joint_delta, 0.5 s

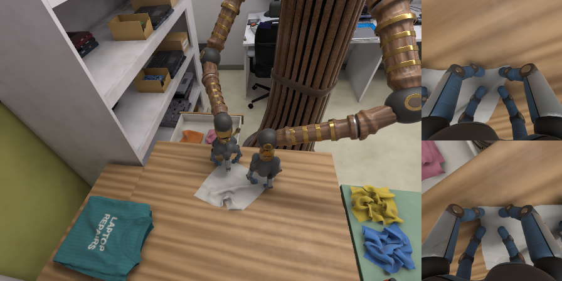R joints 18 36 -83 76 36 -83 4, 591 46 799, 0 0 -100, 59 81 0, 50, tips 0 -35 179, 34 0 179, 0 35 179, -34 0 179. L joints 60 55 -120 97 48 -71 23, 540 242 799, 0 0 -100, -86 51 0, 50, tips 0 35 179, 35 0 179, 0 -35 179, -34 0 179. Torso joints 544. Base. Camera 1010 542 1699, -38 -55 -74, -74 66 -11

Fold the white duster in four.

R495500502491501506498501t500500500i502500501m500500500r500500500 L498497500492500504496499t500500500i500500500m500500501r500500500 B500500500
